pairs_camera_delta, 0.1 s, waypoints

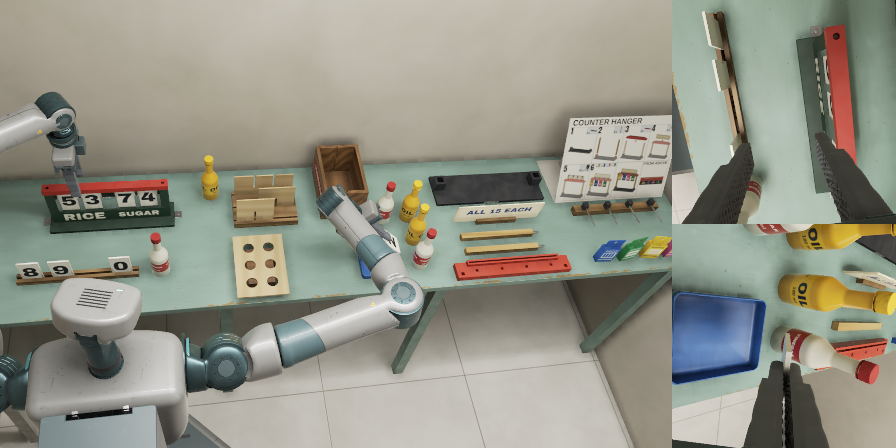R 144 40 1906, 59 37 72, 79 -45 -42, 4. L -676 -109 1700, -13 57 81, -16 -82 55, 60. Base. Camera 1699, 13 -57 -81

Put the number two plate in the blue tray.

R: position x=+2 y=+14 z=+18 rotation rx=+0.5 ry=+0.7 rz=-0.5 grip=-4 | L: position x=+0 y=+0 z=+0 rotation rx=-0.5 ry=+0.0 rz=-0.1 | base forward=+0 left=+0 turn_left=+0.0
